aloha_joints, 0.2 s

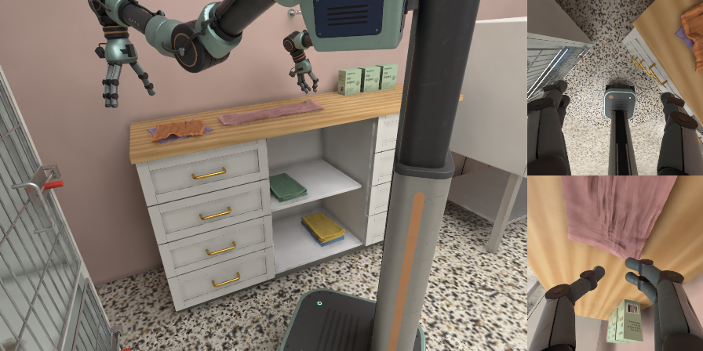R joints 15 58 60 34 -95 1, 356 -731 965, -27 -26 -93, 87 -47 -12, 28, tips 0 -23 145, 12 22 147, -12 22 147. L joints 57 -16 58 -10 -116 100, 639 92 1100, 0 0 -100, 0 -100 0, 126, tips 0 75 145, 12 -74 147, -12 -74 147. Torso joints 819. Camera -54 730 1249, 39 -81 -44, -91 -40 -7
[0.992, -0.285, 1.016, -0.173, -2.020, 1.737, 1.00, 0.000, 0.075, 0.145, 0.012, -0.074, 0.147, -0.012, -0.074, 0.147, 0.261, 1.015, 1.039, 0.600, -1.666, 0.021, 0.22, 0.000, -0.023, 0.145, 0.012, 0.022, 0.147, -0.012, 0.022, 0.147, 0.819]

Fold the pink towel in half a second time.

[0.992, -0.286, 1.017, -0.173, -2.021, 1.737, 1.00, 0.000, 0.075, 0.145, 0.012, -0.074, 0.147, -0.012, -0.074, 0.147, 0.312, 1.007, 0.991, 0.612, -1.717, -0.155, 0.22, 0.000, -0.023, 0.146, 0.012, 0.022, 0.147, -0.012, 0.022, 0.147, 0.819]
